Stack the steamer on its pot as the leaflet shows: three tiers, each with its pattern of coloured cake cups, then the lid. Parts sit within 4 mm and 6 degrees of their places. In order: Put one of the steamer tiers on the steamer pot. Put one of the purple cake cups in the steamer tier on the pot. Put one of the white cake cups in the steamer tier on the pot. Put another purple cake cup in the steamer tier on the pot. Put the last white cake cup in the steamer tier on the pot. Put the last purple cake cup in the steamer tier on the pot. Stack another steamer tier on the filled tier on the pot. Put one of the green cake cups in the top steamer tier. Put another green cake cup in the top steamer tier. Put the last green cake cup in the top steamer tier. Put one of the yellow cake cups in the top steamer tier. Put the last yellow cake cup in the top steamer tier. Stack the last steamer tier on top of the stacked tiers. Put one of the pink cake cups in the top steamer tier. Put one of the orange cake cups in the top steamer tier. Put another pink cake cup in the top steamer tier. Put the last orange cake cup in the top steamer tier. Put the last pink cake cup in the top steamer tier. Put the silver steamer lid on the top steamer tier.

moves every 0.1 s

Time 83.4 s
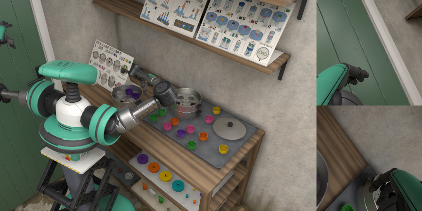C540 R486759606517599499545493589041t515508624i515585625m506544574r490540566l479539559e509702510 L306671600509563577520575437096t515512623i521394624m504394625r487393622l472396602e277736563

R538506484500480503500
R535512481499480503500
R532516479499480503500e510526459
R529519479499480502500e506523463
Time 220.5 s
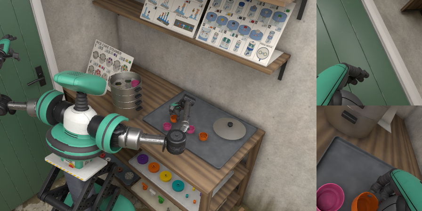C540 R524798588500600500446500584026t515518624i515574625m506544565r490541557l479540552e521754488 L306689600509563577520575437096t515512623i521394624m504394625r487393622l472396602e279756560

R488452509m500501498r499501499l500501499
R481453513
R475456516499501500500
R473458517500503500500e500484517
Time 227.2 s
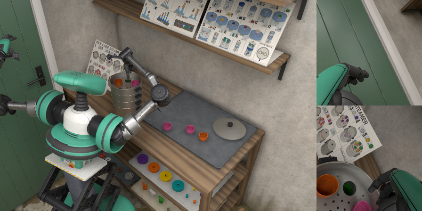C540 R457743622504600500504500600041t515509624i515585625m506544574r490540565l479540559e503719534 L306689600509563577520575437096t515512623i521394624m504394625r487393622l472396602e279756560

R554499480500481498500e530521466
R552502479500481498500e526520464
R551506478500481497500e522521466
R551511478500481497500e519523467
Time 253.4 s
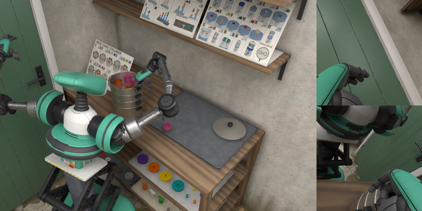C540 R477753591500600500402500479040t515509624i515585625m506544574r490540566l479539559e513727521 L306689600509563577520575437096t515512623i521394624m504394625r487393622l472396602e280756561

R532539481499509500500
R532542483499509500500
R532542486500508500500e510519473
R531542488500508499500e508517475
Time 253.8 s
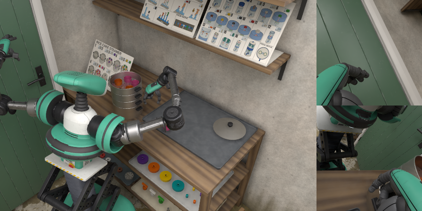C540 R491770584499600500400499492040t515509624i515585625m506544574r490540566l479539559e519736508 L306689600509563577520575437096t515512623i521394624m504394625r487393622l472396602e279756561

R530543488500509499500e506517478
R531543489500509500500e505517480
R533542490500508500500e503516483
R533538491500508500500e502512486
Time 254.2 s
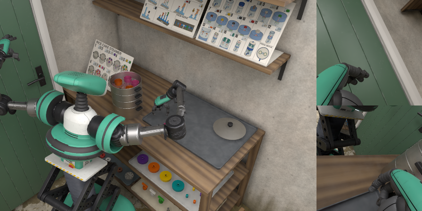C540 R504788579499600500400499504040t515509624i515585625m506544574r490540566l479539559e521743500 L306689600509563577520575437096t515512623i521394624m504394625r487393622l472396602e280756561

R530532492500507499500e501510489
R521522494500505499500
R510509498
hold
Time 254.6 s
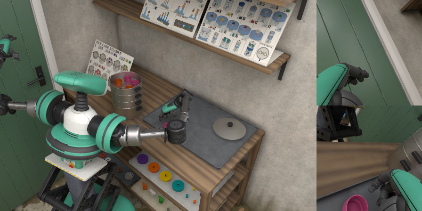C540 R513798577500600500401500512040t515509624i515585625m506544574r490540566l479539559e521746497 L306689600509563577520575437096t515512623i521394624m504394625r487393622l472396602e280756561

hold
hold
hold
R499504497
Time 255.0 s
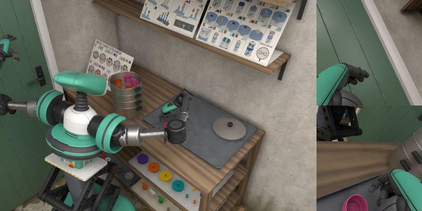C540 R513798577500600500401500512040t515509624i515585625m506544574r490540566l479539559e521746497 L306689600509563577520575437096t515512623i521394624m504394625r487393622l472396602e280756561

R498509496
R498513497
R499514498
R500512499
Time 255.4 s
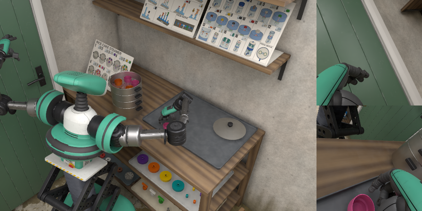C540 R513803576500600500401500512040t515509624i515585625m506544574r490540566l479539559e522748496 L306689600509563577520575437096t515512623i521394624m504394625r487393622l472396602e280756561

R500509500
R500507500
R500506500
R500503500
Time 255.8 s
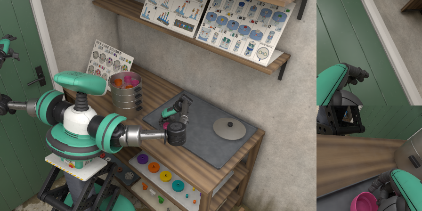C540 R513806576500600500401500512040t515509624i515585625m506544574r490540566l479539559e522749496 L306689600509563577520575437096t515512623i521394624m504394625r487393622l472396602e280756561

hold
Rt500504500i500497500
Rt500506500i500494500
hold
Rt500504500i500495500
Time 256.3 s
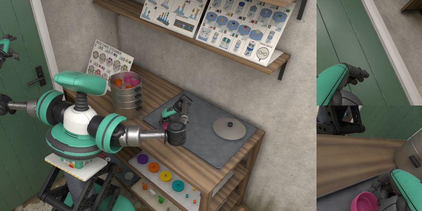C540 R513806576500600500401500512033t515514624i515580625m506544574r490540566l479539559e522749496 L306689600509563577520575437096t515512623i521394624m504394625r487393622l472396602e280756561

Rt500503500i500495500
Rt500503500i500495500
Rt500501500i500498500
Rt500507500i501494500m500500499r500500499l500500499
Rt500512499i501489499m500500497r500500497l501500497
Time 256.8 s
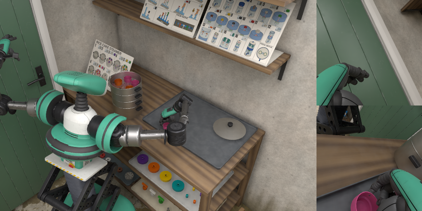C540 R513806576500600500401500512029t515516624i515576626m506544573r490540565l478539559e522749496 L306689600509563577520575437096t515512623i521394624m504394625r487393622l472396602e280756561

Rt500514498i501487498
Rt501516498i501484497m500500497r500500497l501501497
Rm500500497r500500497
Rm500500497l500501498
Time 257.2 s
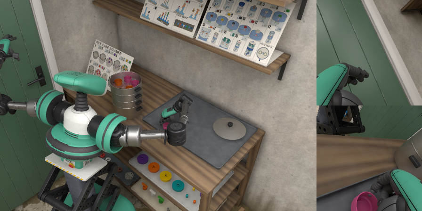C540 R513806576500600500401500512027t515518624i515575625m506544569r490540561l479540555e522749496 L306689600509563577520575437096t515512623i521394624m504394625r487393622l472396602e280756561

Rm500500497r500500497l500500498
hold
R500498500m500500497r500501497l500501498
R500488500
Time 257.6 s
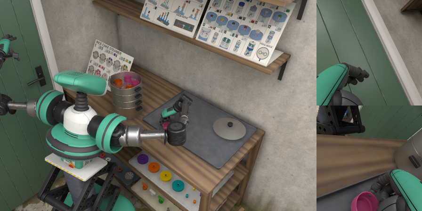C540 R513806576500600500401500512027t515518625i515575625m506544566r490541558l479541553e522749496 L306689600509563577520575437096t515512623i521394624m504394625r487393622l472396602e280756561

R499476500m500500497l500501498
R494463503t500514497m500501498r500501499e499488501
R488454506e499485505
R481450510e498484508
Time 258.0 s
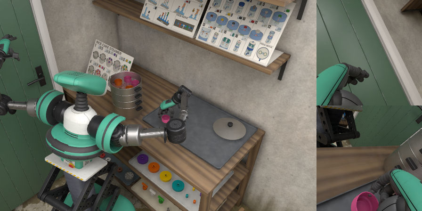C540 R509789578500600500401500512027t515518624i515575625m506545563r490542557l478541551e521744496 L306689600509563577520575437096t515512623i521394624m504394625r487393622l472396602e279756561

R476452512m500501499r499501499l500501500e498485511
R473451514e496482514
R473453514500501500500
R472454515500504500500
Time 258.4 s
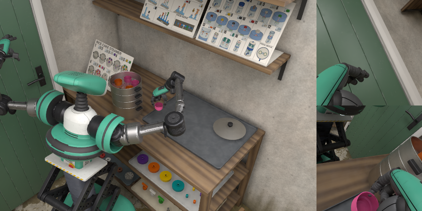C540 R498769583500600500401500513027t515518624i515575625m506545563r490542556l478542551e520738502 L306689600509563577520575437096t515512623i521394624m504394625r487393622l472396602e280756561

R470454516500508501500
R469456517500511501500e493480513
R467457518500513500500e491477513
R465460520500514500500e490478514
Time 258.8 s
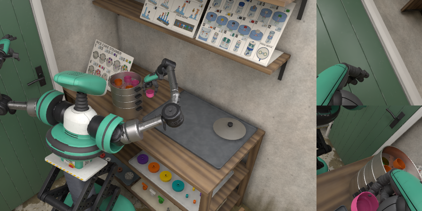C540 R484751591500600500404500529027t515518624i515575625m506545562r490542556l478542551e517729508 L306689600509563577520575437096t515512623i521394624m504394625r487393622l472396602e280756561

R462464521500513500500e488478516
R459470523501513500500e487478517
R455477524501513500500e485478518
R452486524501513500500e485481518
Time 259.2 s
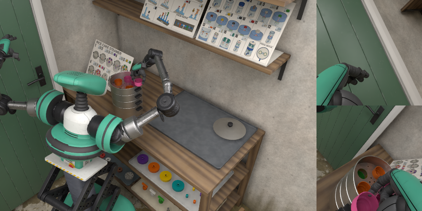C540 R467739600500600499411500546027t515518624i515575625m506545562r490542556l478542551e511720515 L306689600509563577520575437096t515512623i521394624m504394625r487393622l472396602e279756561

R450495523500513500500e484483518
R449503523501513500500
R450510521501513500500e486492520
R454514518501512500500
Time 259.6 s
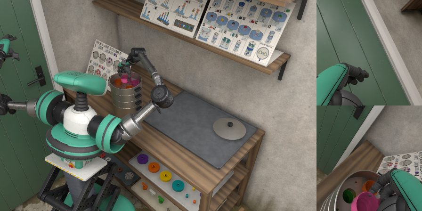C540 R445741610500600499422501562027t515518624i515575625m506545562r490542556l478542551e505713524 L306689600509563577520575437096t515512623i521394624m504394625r487393622l472396602e280756561

R461513514501510501500
R477508508501506501500
R492504503501503500500
R500501500
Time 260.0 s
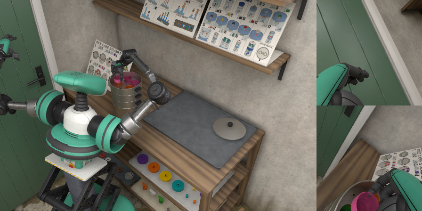C540 R437744613500600500427500568027t515518624i515575625m506545562r490542556l478542551e501712528 L306689600509563577520575437096t515512623i521394624m504394625r487393622l472396602e280756561

hold
hold
hold
R500505499
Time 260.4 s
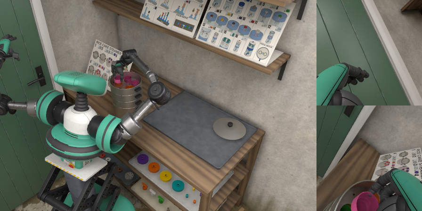C540 R437744613500600500427500568027t515518624i515575625m506545562r490542556l478542551e501712528 L306689600509563577520575437096t515512623i521394624m504394625r487393622l472396602e280756561

R501510499
R501518499
R500523500e504504499
R500524500
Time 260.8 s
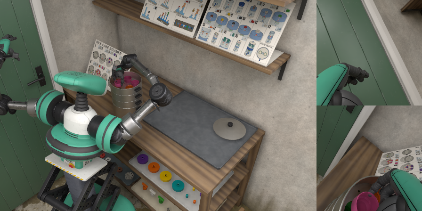C540 R437752612500600500427500568027t515518624i515575625m506545562r490542556l478542551e503713528 L306689600509563577520575437096t515512623i521394624m504394625r487393622l472396602e280756561

R500521499
R500518499
R500513500t499514498r500501500
R500510500
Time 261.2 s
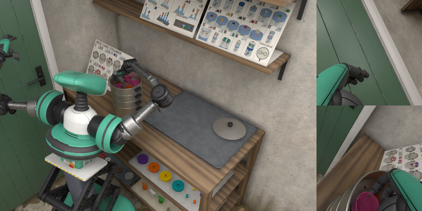C540 R438759612500600500427500568028t515518624i515575625m506545562r490543556l478542551e504716528 L306689600509563577520575437096t515512623i521394624m504394625r487393622l472396602e280756561

R500507500
R500504500
hold
hold
R499500499
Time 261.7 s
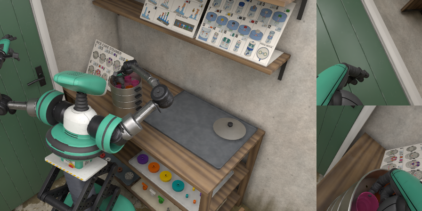C540 R437761612500600500427500568028t514518624i515575625m506545562r490543556l478542551e505716528 L306689600509563577520575437096t515512623i521394624m504394625r487393622l472396602e280756561

Rt501511498i502488498
R499500499t500504500i500496500
Rt500499500i500501500
Rt500499500i500501500
Rt500499500i500502500
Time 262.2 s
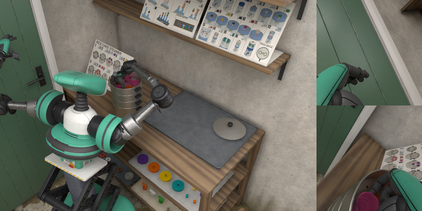C540 R437761612500600500427500568031t513516624i515577626m506545562r490543556l478542551e505716528 L306689600509563577520575437096t515512623i521394624m504394625r487393622l472396602e280756561

Rt500498500i500502500
Rt501495500i500505500m500499502r500499501l500499501
Rm500499505r500500503l500500503
Rt501497500m500500506r500498506l500499504
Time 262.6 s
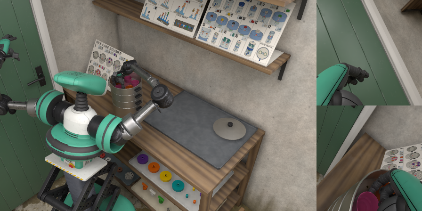C540 R437761612500600500427500568037t514511624i514582626m506544566r490542559l478542553e505716528 L306689600509563577520575437096t515512623i521394624m504394625r487393622l472396602e280756561

Rm500500506r500499503l501498506
R500497500m500500506r500497504l501498504
R500488500m500499505r500498503l500500502e497495499
R501477500r500499503l500500502e496492497
